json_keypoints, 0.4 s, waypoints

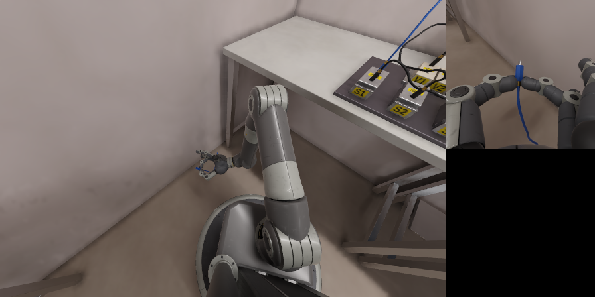R 343 384 352, -25 91 -33, 96 26 0, 5, tips 0 -17 159, 30 100 174, 0 11 161, -30 100 174. Base. Head 13 57. Camera 8 172 1146, 53 12 -84, 22 -98 0
{"arm": {"points": [373.0, 275.0, 391.6, 331.3, 381.2, 352.5, 355.0, 387.7, 352.5], "thumb": [0.0, -16.9, 158.9], "index": [30.3, 99.9, 173.8], "middle": [0.0, 10.9, 161.1], "ring": [-30.3, 100.2, 173.8]}, "base": [0.0, 0.0, 0.000], "head": [0.220, 0.997]}

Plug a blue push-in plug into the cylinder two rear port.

{"arm": {"points": [379.3, 271.9, 470.0, 337.9, 381.0, 440.3, 357.5, 386.5, 440.3], "thumb": [0.0, 2.1, 145.9], "index": [30.3, 96.5, 175.1], "middle": [0.0, -17.1, 140.1], "ring": [-30.3, 97.0, 175.0]}}
